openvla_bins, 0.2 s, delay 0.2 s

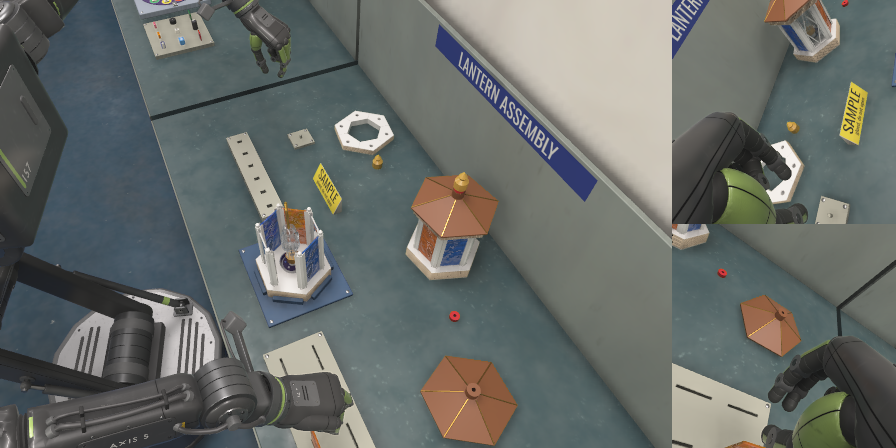R -27 280 775, 4 59 80, 97 -21 11, 18, tips 15 30 125, 24 63 125, 6 63 125, -10 40 66, -22 39 60. L -145 -354 1174, 0 61 80, -91 -32 25, 12, tips 15 -27 125, 15 -66 125, 6 -43 74, -10 -40 66, -22 -39 59. Base. Camera 1731, 0 -61 -80

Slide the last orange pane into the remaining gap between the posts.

127 139 137 129 124 122 49 128 128 128 128 128 128 128 128 128 128 128 128 128 128 128 128 128 128 128 128 128 32 128 128 128 128 128 128 128 128 128 128 128 128 128 128 128 128 128 128
